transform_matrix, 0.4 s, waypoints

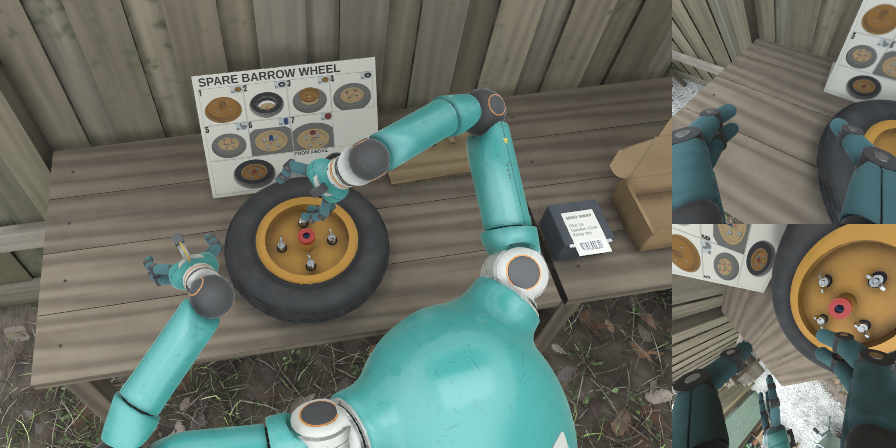R 488 -15 237, 55 29 -78, -78 -17 -61, 71, tips 0 -44 145, 12 43 147, -12 44 147. L 543 229 199, 81 -11 -58, -14 -99 -1, 105, tips 0 62 145, 12 -60 147, -12 -60 147. Base. Camera -115 395 1246, 42 -36 -84, -64 -77 1
right matrix: 0.307 -0.778 0.549 0.488 -0.942 -0.166 0.292 -0.015 -0.136 -0.607 -0.783 0.237; gripper: 0.071; thumb: 0.000 -0.044 0.145; index: 0.012 0.043 0.147; middle: -0.012 0.044 0.147
left matrix: 0.574 -0.143 0.806 0.543 -0.090 -0.990 -0.112 0.229 0.814 -0.008 -0.581 0.199; gripper: 0.105; thumb: 0.000 0.062 0.145; index: 0.012 -0.060 0.147; middle: -0.012 -0.060 0.147
base: 0.000 0.000 0.000

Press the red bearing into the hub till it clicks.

done
